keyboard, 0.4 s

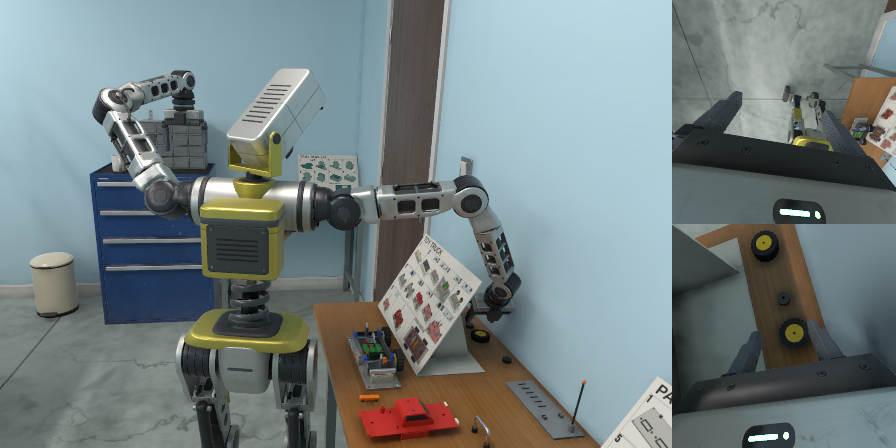R 457 648 1311, -6 79 61, 100 0 10, 64. L -476 203 1555, 0 100 0, 100 0 -7, 110. Base. Camera 721, 1 27 96, 100 -4 0

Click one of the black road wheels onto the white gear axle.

R> d10 f28 w6
